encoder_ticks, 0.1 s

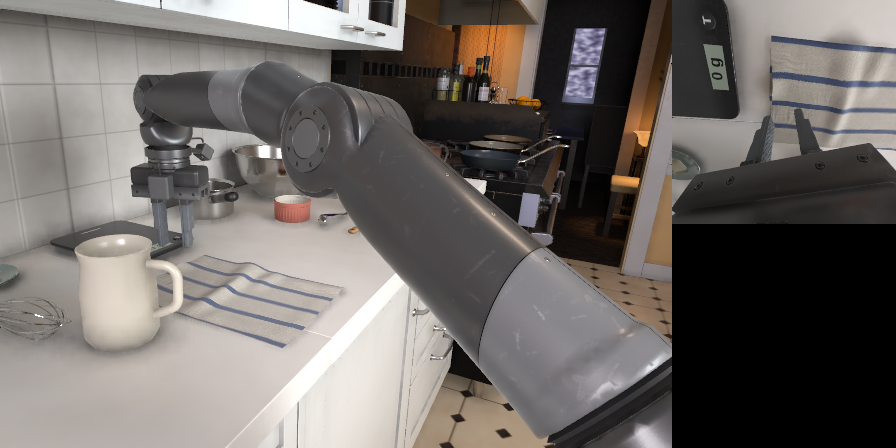R joints -18 58 12 36 -11 87 50, 773 280 984, 0 -1 -100, -43 -90 1, 31. Camera -28 284 1257, 90 -32 -30, -32 -95 4
1846,2704,2181,2460,1927,3039,2620,31

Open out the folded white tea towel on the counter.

1889,2612,2241,2630,1891,2969,2464,31
